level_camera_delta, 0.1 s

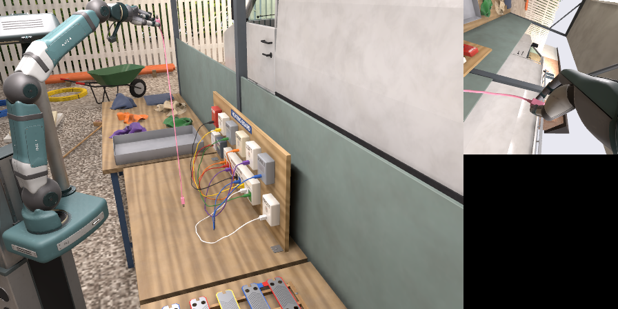R -287 105 1497, 89 35 29, -20 -28 94, 4, tips 16 33 124, 16 59 125, 6 45 63. Base. Camera 964, -2 40 92, 100 4 0

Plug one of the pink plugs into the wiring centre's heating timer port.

R500500500500500500496t501508498i501491497 B500500500
